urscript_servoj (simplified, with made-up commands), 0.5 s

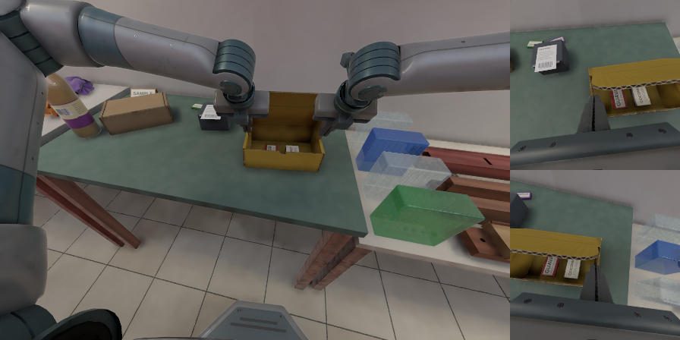R joints 118 38 -107 123 74 -76 88, 628 -159 150, 56 0 -83, -2 -100 -1, 2. L joints 116 28 -104 119 74 -79 95, 628 81 149, 56 0 -83, 2 -100 1, 2. Torso joints 586. Base. Head 6 46. Camera 135 8 468, 69 7 -72, 10 -100 0
right: servoj([2.0554, 0.6676, -1.8593, 2.1468, 1.2888, -1.3280, 1.5445])
right: rq_move(251)
left: servoj([2.0179, 0.4826, -1.8066, 2.0798, 1.2958, -1.3781, 1.6621])
left: rq_move(251)
set_torso([0.586])
set_base([0.000, 0.000, 0.0000])
set_head([0.1000, 0.8000])

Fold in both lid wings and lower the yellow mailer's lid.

right: servoj([1.9932, 0.6767, -1.9315, 2.3516, 0.9218, -1.3876, 1.8068])
right: rq_move(220)
left: servoj([1.9671, 0.4658, -1.8922, 2.2738, 0.9573, -1.4495, 1.9281])
left: rq_move(255)
set_torso([0.587])
set_base([0.000, 0.000, -0.0003])
set_head([0.0986, 0.8000])
